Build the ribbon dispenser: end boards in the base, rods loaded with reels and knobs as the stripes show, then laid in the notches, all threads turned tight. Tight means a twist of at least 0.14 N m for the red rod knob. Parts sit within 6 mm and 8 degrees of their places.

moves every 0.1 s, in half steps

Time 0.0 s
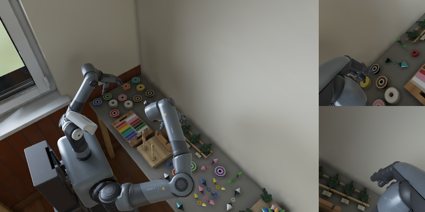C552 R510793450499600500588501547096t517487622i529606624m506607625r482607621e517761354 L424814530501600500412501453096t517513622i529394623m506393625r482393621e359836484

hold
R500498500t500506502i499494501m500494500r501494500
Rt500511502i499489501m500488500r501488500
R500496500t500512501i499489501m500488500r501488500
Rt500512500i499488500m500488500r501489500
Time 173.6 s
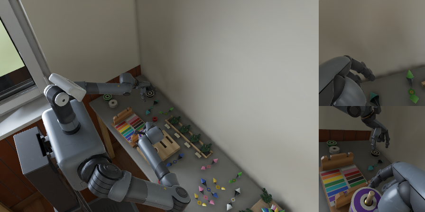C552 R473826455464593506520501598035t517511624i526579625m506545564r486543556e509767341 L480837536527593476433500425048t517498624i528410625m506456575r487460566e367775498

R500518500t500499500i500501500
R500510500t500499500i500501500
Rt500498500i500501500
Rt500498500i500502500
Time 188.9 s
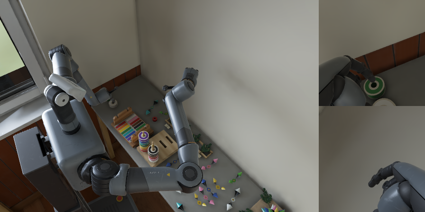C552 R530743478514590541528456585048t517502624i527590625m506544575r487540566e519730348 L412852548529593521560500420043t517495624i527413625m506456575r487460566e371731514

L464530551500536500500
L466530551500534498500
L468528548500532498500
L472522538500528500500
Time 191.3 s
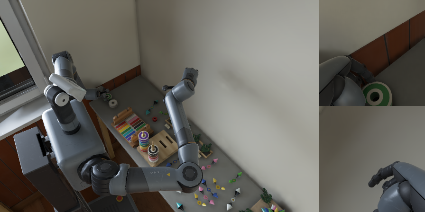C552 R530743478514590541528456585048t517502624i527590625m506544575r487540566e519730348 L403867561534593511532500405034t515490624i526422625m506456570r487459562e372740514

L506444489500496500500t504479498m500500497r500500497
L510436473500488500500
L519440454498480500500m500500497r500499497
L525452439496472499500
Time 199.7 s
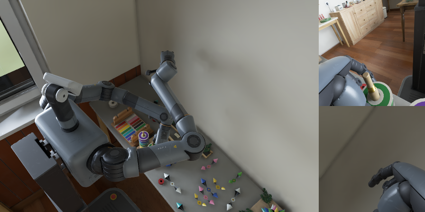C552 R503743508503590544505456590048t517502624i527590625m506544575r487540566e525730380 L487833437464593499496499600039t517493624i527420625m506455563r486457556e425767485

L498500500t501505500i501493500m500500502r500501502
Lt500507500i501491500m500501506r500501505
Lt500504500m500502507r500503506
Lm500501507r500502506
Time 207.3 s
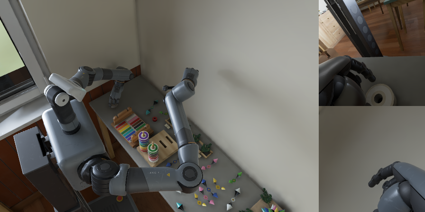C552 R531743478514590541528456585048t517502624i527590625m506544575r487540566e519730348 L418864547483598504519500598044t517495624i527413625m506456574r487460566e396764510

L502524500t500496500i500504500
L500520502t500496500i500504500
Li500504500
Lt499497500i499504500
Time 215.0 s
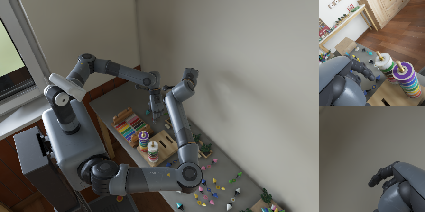C552 R530743478514590541528456585048t517502624i527590625m506544575r487540566e519730348 L487809476492600498468499595048t517498624i528410625m506456575r487460566e401747516

hold
L500500498
hold
Lt500501500i500498500m500500504r500500501
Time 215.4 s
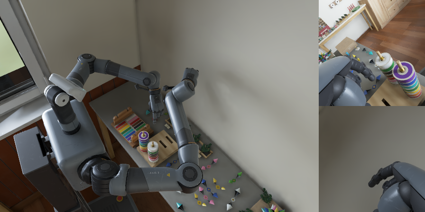C552 R531743478514590541528456585048t517502624i527590625m506544575r487540566e519730348 L488809475492600498468499595048t517498624i528410625m506456575r487460566e401747516

Lt500506500i501492500m500496521r500501513
Lt500511499i501487499m500475541r500489539
Lt500513499i501488499m500451543r497453552
Lt500509498i501492499m500443527r495436539
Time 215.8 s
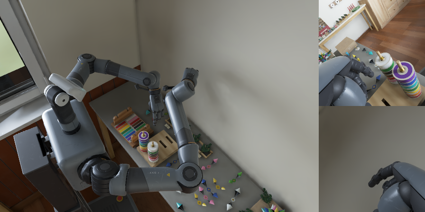C552 R531744478514590541528456585048t517502624i527590625m506544575r487540566e519730348 L488809475491600498468499595075t517508623i529397624m506434616r487449607e401747516

Lm500466509r496452516
Lm500481500r498474500
Lm500492499r499489498
hold
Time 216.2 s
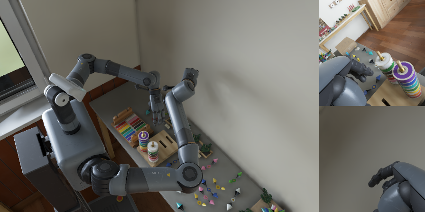C552 R531744478514590541528456585048t517502624i527590625m506544575r487540566e519730348 L488809475491600498468499595096t516512622i529396624m506395625r482396622e401747516

Lm500498500
hold
hold
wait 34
L500518514500502500500t500488502i499505501m500506500r500505500
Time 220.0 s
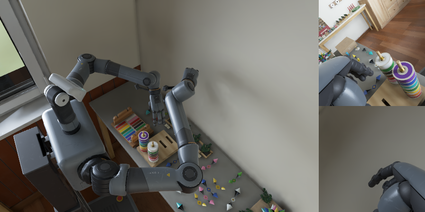C552 R531744478514590541528456585048t517502624i527590625m506544575r487540566e519730348 L488809475491600498468499595096t516512622i529396624m506393625r482393621e401747516

L500538528500504498500t500482502i499511501m500511500r501511500
L500556540501506496500t500483501i499510500m500512500r501511500
L498568550501506496500t500487500i499507499m500512500r501511500
L498574554501508496500t500488500i499507499m500512500r501511500
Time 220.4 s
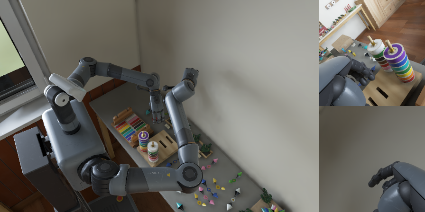C552 R531744478514590541528456585048t517502624i527590625m506544575r487540566e519730348 L488823486494600499472499596067t517492623i528409625m506408625r483407621e402752514

L500574555501508496500i499510500m500512500r501511500e516524490
L500574555503508496500i499511500m500511500r501511500
L499574557503508496500t500496500i500499500m500499500r500505500
L498574554501508496500t501490499i500501500m500499500r500503500
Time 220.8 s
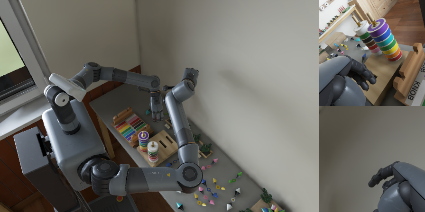C552 R531743478514590541528456585048t517502624i527590625m506544575r487540566e519730348 L488840498496600500478500598051t517484624i527416625m506417625r484418621e406759511

L499574557501506496500t500502500m500501500r500503500
L500572555501506496500t500497499i499507499m500505499
L500570553503508494500t500505501i500501500m500502500
L501558545503506496500t500501500i500501500
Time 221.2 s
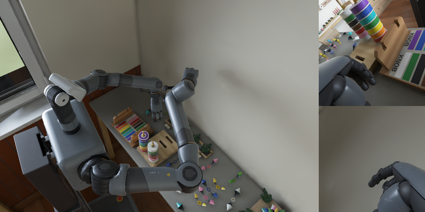C552 R531744478514590541528456585048t517502624i527590625m506544575r487540566e519730348 L488855510500600500484500599047t517483624i527420625m506419624r485421621e415766506

L499544534502504498500t500503500i500501500m500502500
L499522518
L499506506m500502500
hold
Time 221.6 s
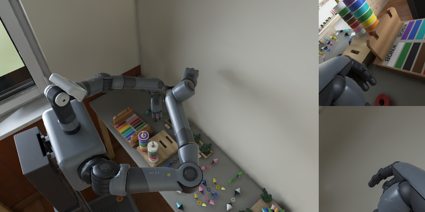C552 R531744478514590541528456585048t517502624i527590625m506544575r487540566e519730348 L488860513500600500485500599047t517485623i526421625m506421624r485421621e421769502

L498500500500500500500
hold
hold
L500508498
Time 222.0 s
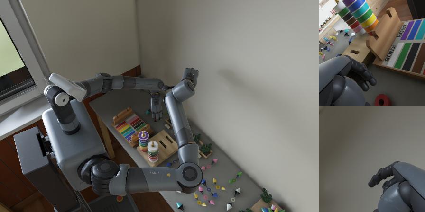C552 R531744478514590541528456585048t517502624i527590625m506544575r487540566e519730348 L488860513500600500485500599047t517485623i526421625m506421625r485421621e421769502

L500516500t500498500i500503500m500503500r500503500
L500522500t500496500i500505500m500505500r500505500
L500526500t500496500m500505500r500505500
L502524500t500496500i500505500m500505500r500505500
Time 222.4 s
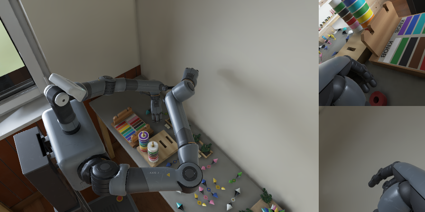C552 R530744478514590541528456585048t517502624i527590625m506544575r487540566e519730348 L488865513500600500485500599039t517481623i526426625m506426625r485426621e425771498

L502518500t500497500i500505500m500505500r500506500
L500510500t500497500i500505500m500505500r501506500
Lt500497500i500505500m500505500r501506500
Lt500496500i500505500m500505500r501506500
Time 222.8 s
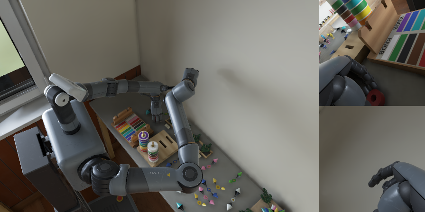C552 R531744478514590541528456585048t517502624i527590625m506544575r487540566e519730348 L488867513500600500485500599030t517478623i525432625m506432625r486433621e428771495

Lt500496500i500505500m500505500r501506500
Lt500501500i500501500m500501500
Lt501494499i500502499m500501499
Lt501488497i500505498m500502498
Lt501483497i499508498m500504499
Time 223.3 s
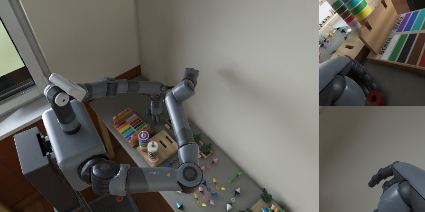C552 R531744478514590541528456585048t517502624i527590625m506544575r487540566e519730348 L488867513500600500485500599028t517478623i525433625m506434625r486438621e428771496

L500496498t501485497m500504499
L500474498i499509498m500506499r500501500
L500448500i499510498m500507498e451476543
L498420500t502486497e442462552
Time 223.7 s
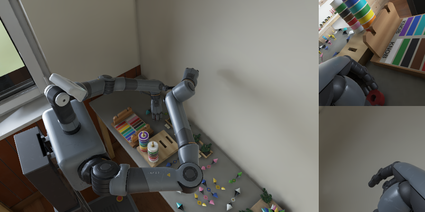C552 R531744478514590541528456585048t517502624i527590625m506544575r487540566e519730348 L488861513500600501485499599025t516475623i525433625m506433625r486439621e422769501

L499404496e440456548
L498402484e445458540
L499408467e452460533
L500416449e458462526
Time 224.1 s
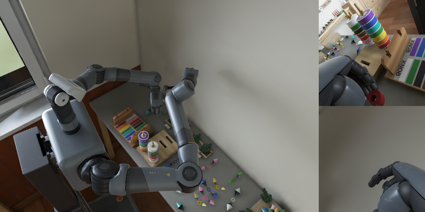C552 R530744478514590541528456585048t517502624i527590625m506544575r487540566e519730348 L488840510500600501485499599025t516476623i525434625m506433625r486439621e410759510

L501420438
L501424429
L499426427
L499426427
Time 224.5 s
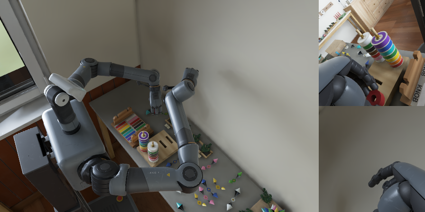C552 R531744478514590541528456585048t517502624i527590625m506544575r487540566e519730348 L487823495500600501485499599025t516476623i525434625m506433625r486439621e402752514

L499426425
L499424425e493468509
L500424423
L500426423
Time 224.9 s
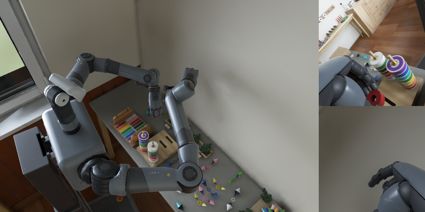C552 R531744478514590541528456585048t517502624i527590625m506544575r487540566e519730348 L487807478500600501485500599025t516476623i525434625m506433625r486439621e401746516

L497432425
L498452423
L498476419
L500504409
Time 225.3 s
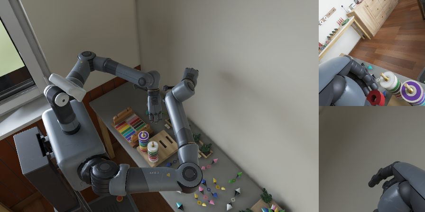C552 R530743478514590541528456585048t517502624i527590625m506544575r487540566e519730348 L486796460500600500485500599025t516476623i525434625m506433625r486439621e404744516

L500530407e532524491
L499544413e534528487
L499548425
L500546447
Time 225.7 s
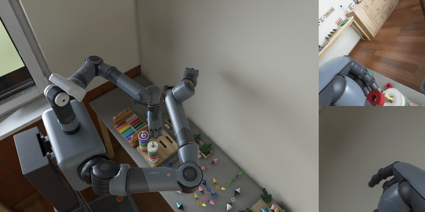C552 R531744478514590541528456585048t517502624i527590625m506544575r487540566e519730348 L486804442499600500485500599025t516476623i525434625m506433625r486439621e411750513

L499540467t503485497i499509497
L498524486
hold
hold
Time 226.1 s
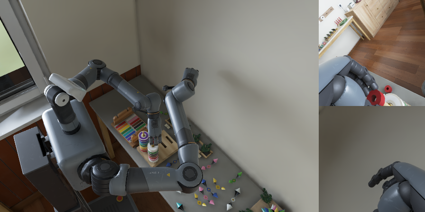C552 R531744478514590541528456585048t517502624i527590625m506544575r487540566e519730348 L486810437500600500485500599025t517476624i525434625m506434625r486439621e413754512

hold
L500500500500500498500
L500502500
L498504502
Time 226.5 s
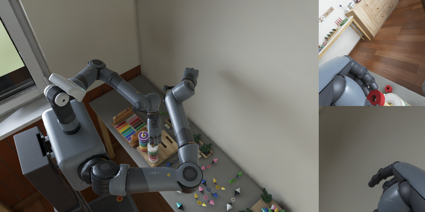C552 R531744478514590541528456585048t517502624i527590625m506544575r487540566e519730348 L486810437501600500485500599025t517476624i525434625m506434625r486439621e412754512

L498506502500500498500
L500510500
L500514500
L500520500
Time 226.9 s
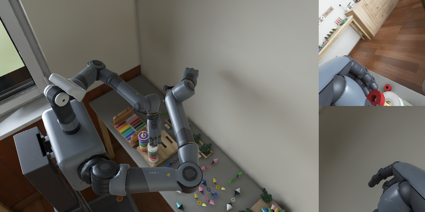C552 R530743478514590541528456585048t517502624i527590625m506544575r487540566e519730348 L486813437502600500485500599025t517476624i525434625m506434625r486439621e412755512

L500526500
L500528500
L500526500
L498522500
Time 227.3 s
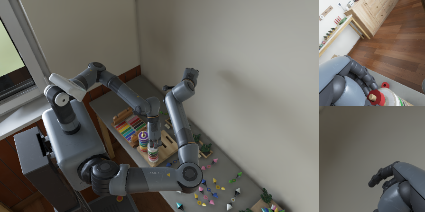C552 R531744478514590541528456585048t517502624i527590625m506544575r487540566e519730348 L486819437501600500485500599025t517476624i525434625m506434625r486439621e412758511

L500518500
L500510500
hold
hold
hold
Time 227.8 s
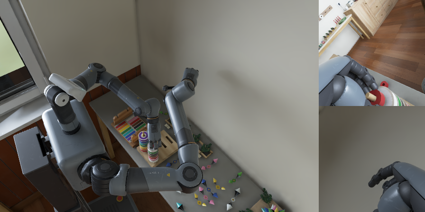C552 R531743478514590541528456585048t517502624i527590625m506544575r487540566e519730348 L486821437502600500485500599025t517476624i525434625m506434625r486439621e411759510

L500502500500510500500t503478494i499513497m500508497
L500504500500526500500t503475492i499514495m500509496
L500508500500548500500t503473492i499516495m500511496r500502500
L500508500502572500500i499517495
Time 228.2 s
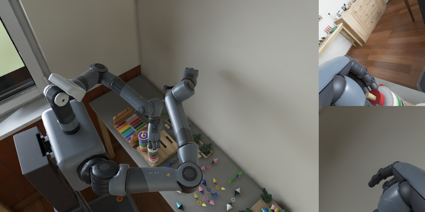C552 R530743478514590541528456585048t517502624i527590625m506544575r487540566e519730348 L486821437502600500504500600024t517475623i525434624m506434624r486440621e416759509

L500506502502588500500
L502506502502592502500
L502508500502592502500
L500508500502592500500
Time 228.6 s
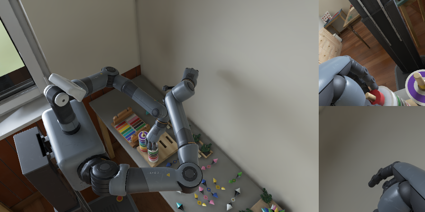C552 R530743478514590541528456585048t517502624i527590625m506544575r487540566e519730348 L486821437502600499559499581024t517475624i525435625m506434624r486441621e432758501

L500506502502580500500
L500506502502560500500
L500506500502538500500
hold
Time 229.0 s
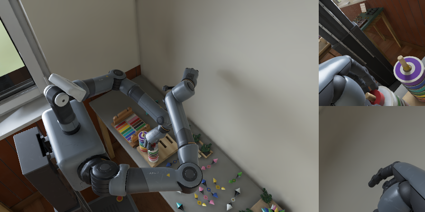C552 R530743477514590541528456585048t517502624i527590625m506544575r487540566e519730348 L486821437502600499593499538024t517476624i525435625m506434624r486441621e440757495

hold
L500506502
hold
L500500500
hold
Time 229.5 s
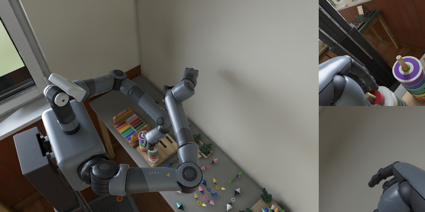C552 R530743478514590541528456585048t517502624i527590625m506544575r487540566e519730348 L485821438502600500593499537024t517476624i525435625m506434625r486441621e441757495

hold
hold
L500500500
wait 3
Lt502481495i499511497m500507498
L500504500t501494499i500503499m500502499
L500506500t500501500i500499500m500499500r500499500
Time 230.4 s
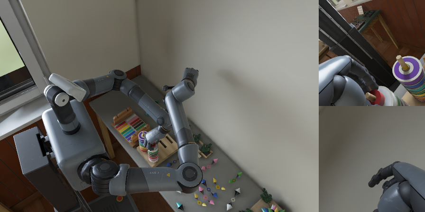C552 R530743478514590541528456585048t517502624i527590625m506544575r487540566e519730348 L486821438502600500593499537026t516476624i525434625m506434625r486441621e441757495

Lt500501500i500499500m500499500r500498500
Lt500502500i500498500m500498500r500497500
Lt500502500i500498500m500498500r500497500
Lt500505500i501493500m500494500r499492500
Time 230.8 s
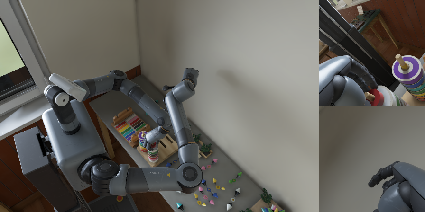C552 R531744478514590541528456585048t517502624i527590625m506544575r487540566e519730348 L486822438502600500593499537031t516479624i525431625m506431625r486438621e441757495

L500500500m500494500r499487500
Lt500502500
hold
hold
hold
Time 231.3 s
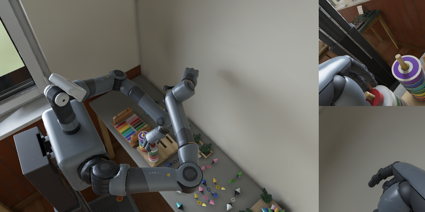C552 R531743478514590541528456585048t517502624i527590625m506544575r487540566e519730348 L486822438502600500593499537040t516482624i526426625m506426625r485426621e441758495

L500500500500496500500
L500500500500478500500t500499500
L498500500500452500500
L498500500500420500500
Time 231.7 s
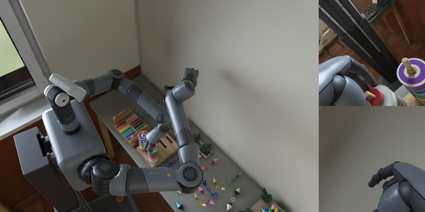C552 R531743477514590542528456585048t517502624i527590625m506544575r487540566e519730348 L486822437502600500585499553039t516481624i526426625m506426625r485426621e438758497

L498500502500398498500
L498500502498388498500e412504549
L498498500498386498500
L500498498498386500500
